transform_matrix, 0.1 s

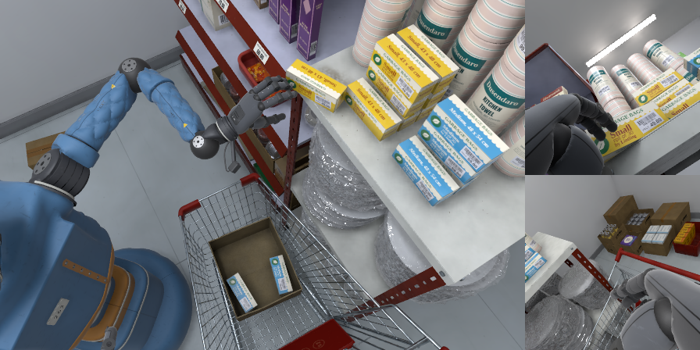R 508 -55 1325, 0 88 -48, 91 -19 -36, 96, tips 17 -13 122, 29 106 123, 6 107 125, -18 107 121. L 586 533 1185, 74 63 -25, -17 -18 -97, 74, tips 17 -2 124, 28 -92 125, 6 -92 125, -17 -92 121. Camera 690 -6 1948, -13 41 -90, 97 26 -2
right matrix: 0.406 0.914 0.000 0.508 0.435 -0.193 0.879 -0.055 0.804 -0.357 -0.476 1.325; gripper: 0.096; thumb: 0.017 -0.013 0.122; index: 0.029 0.106 0.123; middle: 0.006 0.107 0.125; ring: -0.018 0.107 0.121
left matrix: 0.654 -0.171 0.736 0.586 -0.756 -0.178 0.630 0.533 0.023 -0.969 -0.246 1.185; gripper: 0.074; thumb: 0.017 -0.002 0.124; index: 0.028 -0.092 0.125; middle: 0.006 -0.092 0.125; ring: -0.017 -0.092 0.121

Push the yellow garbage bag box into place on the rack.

right matrix: 0.406 0.914 0.001 0.508 0.434 -0.193 0.880 -0.056 0.804 -0.357 -0.475 1.325
left matrix: 0.654 -0.172 0.737 0.594 -0.756 -0.178 0.630 0.541 0.023 -0.969 -0.247 1.184; index: 0.027 -0.092 0.125; ring: -0.016 -0.092 0.121
